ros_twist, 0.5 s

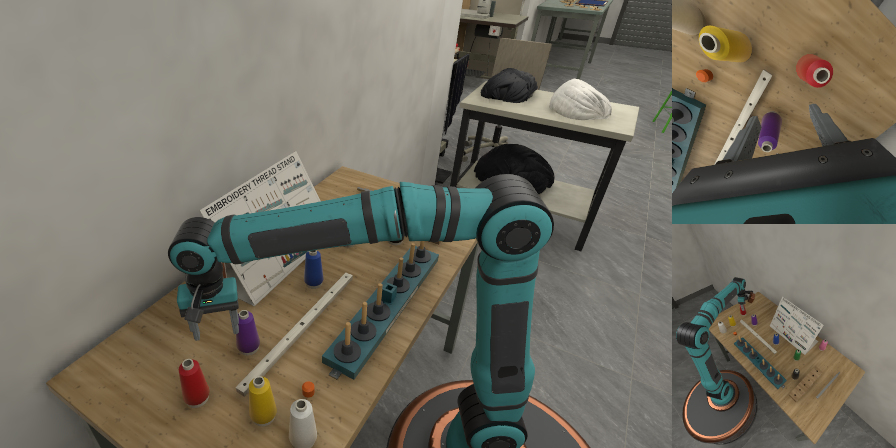R 636 271 168, 0 -1 -100, 77 63 -1, 68. Base. Camera 127 733 883, 37 -74 -57, -89 -45 1

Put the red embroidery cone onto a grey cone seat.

twist: {linear: {x: 0.041, y: 0.099, z: -0.035}, angular: {x: 0.00, y: 0.00, z: 0.00}}
gripper: {position: 0.068}
cmd_vel: {linear: {x: 0.000, y: 0.000}, angular: {z: 0.000}}
